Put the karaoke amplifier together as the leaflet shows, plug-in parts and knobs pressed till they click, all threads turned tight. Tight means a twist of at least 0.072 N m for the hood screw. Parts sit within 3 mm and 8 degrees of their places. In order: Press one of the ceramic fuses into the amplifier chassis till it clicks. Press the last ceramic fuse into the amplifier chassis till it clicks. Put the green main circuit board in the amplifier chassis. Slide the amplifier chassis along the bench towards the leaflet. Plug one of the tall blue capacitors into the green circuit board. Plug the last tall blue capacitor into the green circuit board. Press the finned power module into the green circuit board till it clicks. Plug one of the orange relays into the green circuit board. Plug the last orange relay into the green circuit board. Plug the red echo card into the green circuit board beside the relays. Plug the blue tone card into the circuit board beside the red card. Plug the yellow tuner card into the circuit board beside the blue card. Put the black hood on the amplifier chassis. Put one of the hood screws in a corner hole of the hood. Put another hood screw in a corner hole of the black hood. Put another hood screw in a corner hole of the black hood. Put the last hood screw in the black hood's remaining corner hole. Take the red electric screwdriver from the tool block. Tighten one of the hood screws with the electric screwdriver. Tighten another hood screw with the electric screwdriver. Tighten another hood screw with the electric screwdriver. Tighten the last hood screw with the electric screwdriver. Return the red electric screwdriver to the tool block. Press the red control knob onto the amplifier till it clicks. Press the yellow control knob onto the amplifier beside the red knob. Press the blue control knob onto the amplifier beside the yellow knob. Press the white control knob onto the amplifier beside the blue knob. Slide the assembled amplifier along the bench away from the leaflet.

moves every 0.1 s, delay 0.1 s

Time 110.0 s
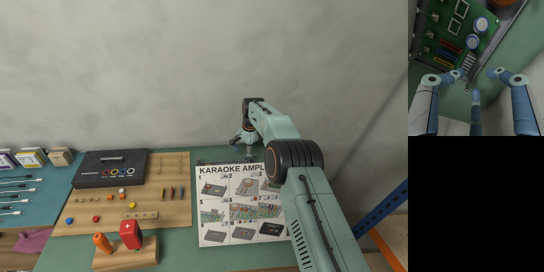C542 R548666414500600505490495599045t500469647i526515646m474515646e551585326

B499519500
B498524500
B498528500
B498532500
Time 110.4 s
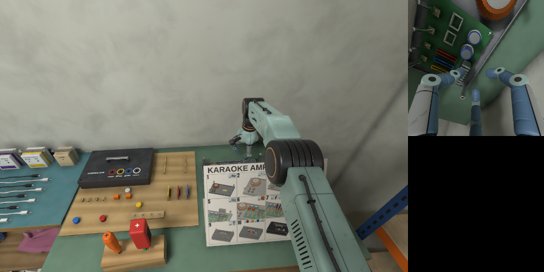C542 R548666414500600505490495599045t500469647i526515646m474515646e550585326

B498534500
B497535500
B497535501
B498534501
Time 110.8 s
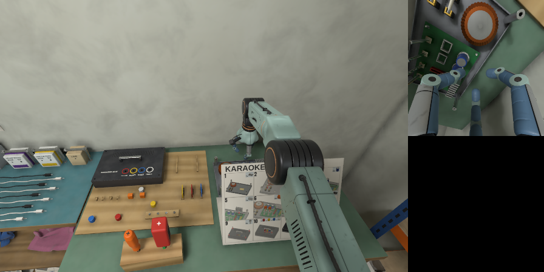C542 R548666414500600505490495599045t500469647i526515646m474515646e552585327

B498533500
B498532500
B498528500
B498524500
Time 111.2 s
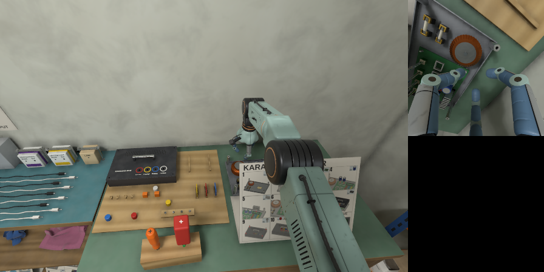C542 R548666414500600505490495599045t500469647i526515646m474515646e551585326

B498520500
B499514500
B500509500
hold
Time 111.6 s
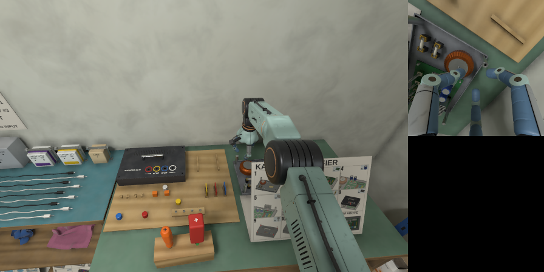C541 R548665414500600505490495599045t500469647i526515646m474515646e552585327

hold
hold
R500500500
hold
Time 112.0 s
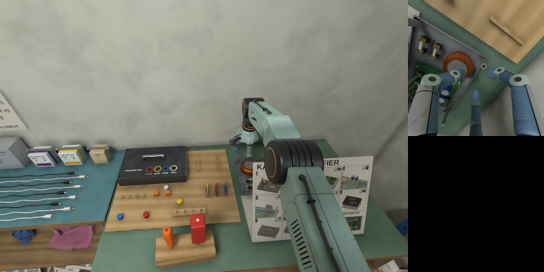C542 R548666414500600505490495599045t500469647i526515646m474515646e552585327

hold
hold
R494497497500503500500t500505500i496498501m504498501
R485494493500508500500i492496501m508496501
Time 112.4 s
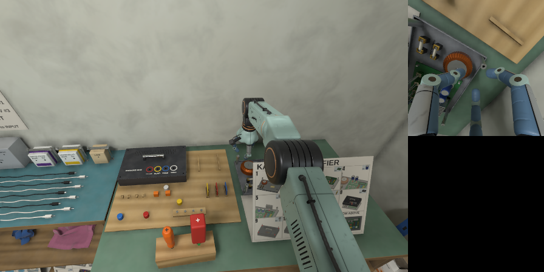C542 R548666414500600504491496599044t500469647i526515646m474515646e551584326

R473494487500514500500t500505500i496498500m504498500
R462496481499519501500t500505500i495497500m505497500
R454497477499524501500t500503500i499499500m501499500
R448498474499528501500t500503499i494497498m506497498
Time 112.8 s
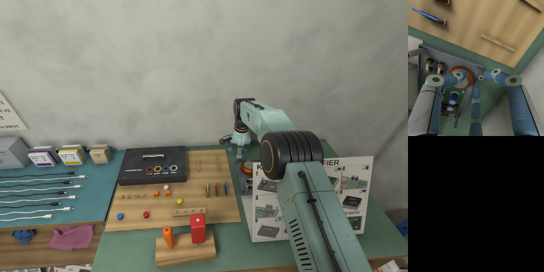C542 R534663408500600504515496599031t500476647i520512647m480511647e544573322

R446499473499528501500t500501500i499500500m501499500
R445500473499529501500t500504499i495497498m505497498
R446501474499529501500t500507497i492495496m508495496
R446501474499529501500t500501500i501500500m499501500
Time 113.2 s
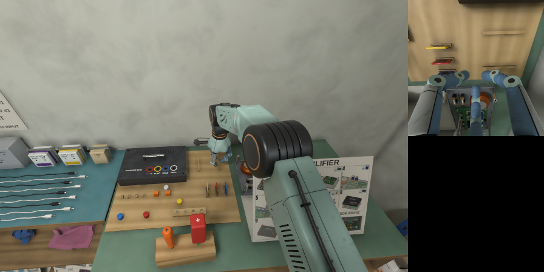C542 R508663394500600503560498580019t500481645i515508645m486508645e532565317

R446502474499529501500i504502502
R446503474499529500500m495503503
R446504474499529500500
R446505474499529501500
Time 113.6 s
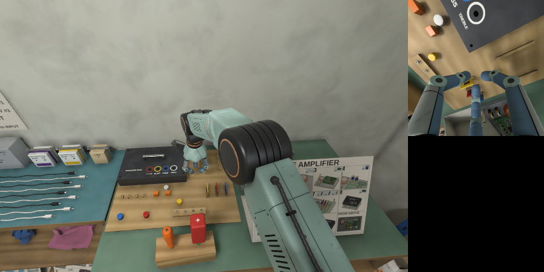C542 R487664384501600501585499552025t500480646i518510646m482510646e520564312

R450505476499526501500
R457506479500523500500
R468508484500518500500
R479508490500511501500
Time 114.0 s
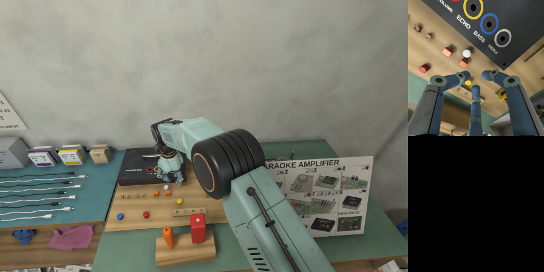C542 R466667374501600501599499517025t500479646i518510647m482510647e510568308

R489511495499506501500
R497512498
R500508500500500500500
hold
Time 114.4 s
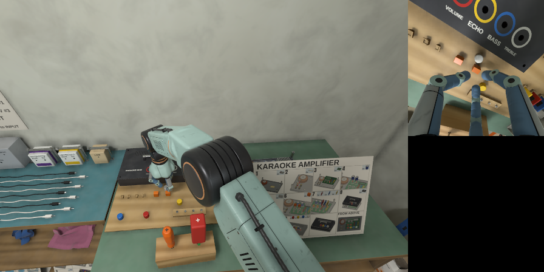C542 R462671372500600500600500509025t500479646i518510647m482510647e508571308

hold
hold
R500509499500499500500
R500517498
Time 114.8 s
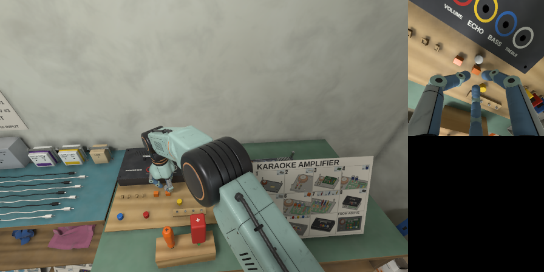C541 R462673372500600500600500510025t500479646i518510647m482510647e508571309

R500520498500499500500
R500519499
R500516500
R500511500
